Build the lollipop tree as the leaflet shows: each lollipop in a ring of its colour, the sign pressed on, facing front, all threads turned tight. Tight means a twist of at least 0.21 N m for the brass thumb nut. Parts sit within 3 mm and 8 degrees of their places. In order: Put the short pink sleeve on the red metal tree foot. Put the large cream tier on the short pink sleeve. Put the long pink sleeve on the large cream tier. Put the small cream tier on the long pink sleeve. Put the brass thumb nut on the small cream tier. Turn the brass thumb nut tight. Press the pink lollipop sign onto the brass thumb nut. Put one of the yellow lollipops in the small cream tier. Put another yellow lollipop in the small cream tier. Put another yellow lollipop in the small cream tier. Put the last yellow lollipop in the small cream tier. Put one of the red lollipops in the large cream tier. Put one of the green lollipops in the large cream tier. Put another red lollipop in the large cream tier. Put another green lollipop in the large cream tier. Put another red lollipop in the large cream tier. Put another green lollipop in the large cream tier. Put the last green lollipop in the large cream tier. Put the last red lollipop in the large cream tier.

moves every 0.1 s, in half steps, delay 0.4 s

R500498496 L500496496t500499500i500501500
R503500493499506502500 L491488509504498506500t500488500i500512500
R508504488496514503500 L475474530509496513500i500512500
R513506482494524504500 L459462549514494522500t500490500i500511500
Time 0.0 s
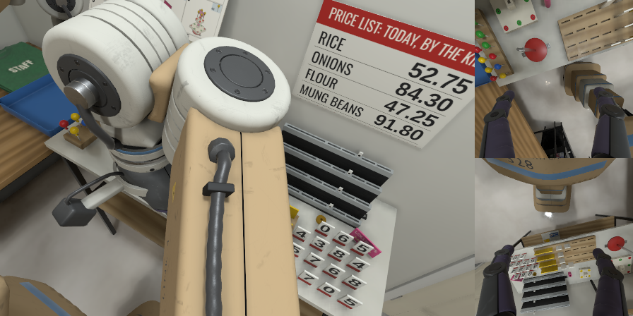C551 R489581293500600500429500571126t500426646i500574647e506539237 L437604373500600500570500429126t500575646i500426647e429534315

R515510478491532505500 L447452561518492528500t500493500i500511500
R517510477489536506500 L445450562520490533500t500494500i500511500
R516510479489536506500 L443452557519490535500t500495500i500511500
R518510480487538505500 L446454550518488537500t500494500i500511500
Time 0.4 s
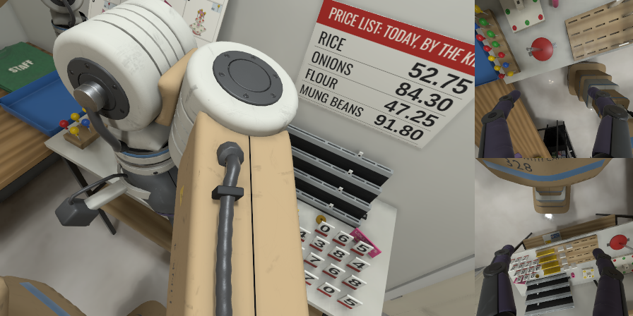C551 R489582292499600498434500575126t500426646i500574647e507539237 L434601378494600504571507430109t500563646i500437647e429534316

R517510482488536503500 L447456542519488535500t500493500i500511500
R517510482488536503500 L450458536518486537500t500492500i500511500
R515508483488536503500 L453462531516488536500t500492500i500511500
R514508484488536503500 L458466524514486537500t500492500i500511500
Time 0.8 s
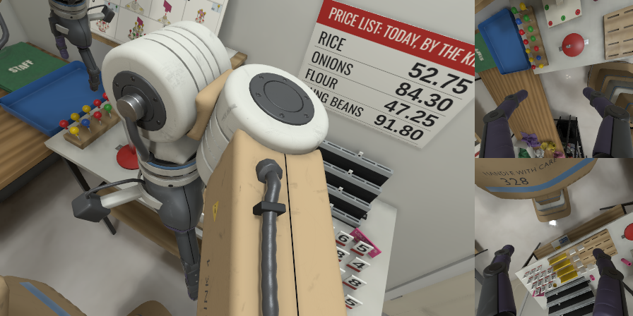C551 R493584288493599491455505589126t500426646i500574647e511538234 L422592391471595515571532437089t500556647i500450647e429537321

R515510487486536502500 L461466522514486537500t500492500i500505500
R515510487486536502500 L466468517513486539500t500492500i500505500
R514510489484536501500e515504500 L467470513511488538500t500489500
R511510490485536500500e511504501 L472474509511488538500t500488498i500521495
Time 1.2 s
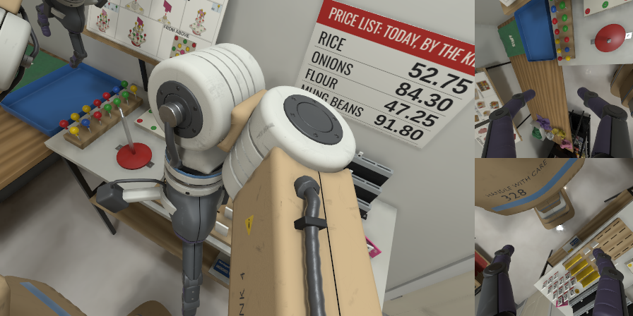C551 R496587285488598485479513597126t500426646i500574647e514538233 L411584399447582521566555449066t500546647i500463647e434541325

R511512492486536498500 L476476504511486538500t500495500i500501500
R510514493486534498500 L479478501508486539500t500499500
R511514496484534497500 L482478501508486539500
R508514497484534497500 L485480495508486539500
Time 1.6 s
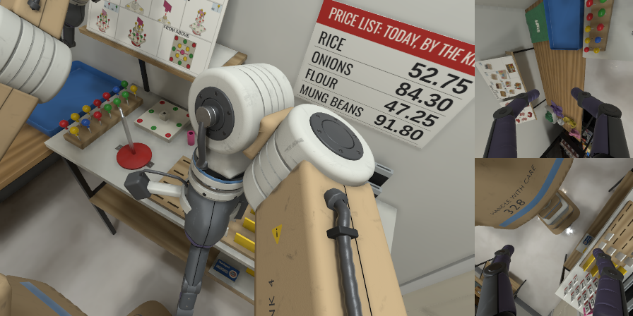C551 R499589283481596478504523597126t500426646i500574647e518538232 L403577404426564521553575460048t500534647i500469647e440549329

R508514497484534497500 L488482492509488537500i500498500
R508514497484536497500 L492480489508488539500
R507514499485534495500 L495480487506488538500
R506514501485534495500 L498482481508486539500
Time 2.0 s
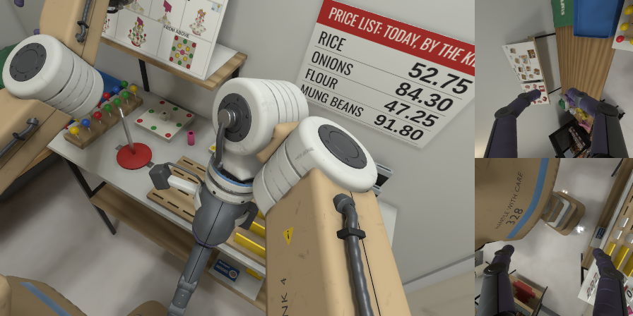C551 R501592283477593472528534590126t500426646i500574647e520540233 L399573405410540516534589470044t500531646i500470647e446559333

R506516501485534495500 L499482478509486537500
R506516501484534497500 L505480476509488537500
R506516501484534497500 L506476472511488538500
R508514502484536497500 L512474466513488539500
